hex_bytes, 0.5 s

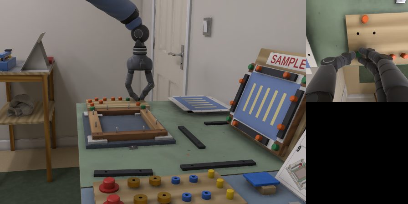R -52 297 1380, 0 100 0, -99 0 -14, 5, tips 0 -15 177, 15 13 178, -15 13 178. Base. Camera 339, 1 23 97, 100 -3 0

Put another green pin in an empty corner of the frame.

87982E5D3800800800FFF800800800800800800800800800800800800
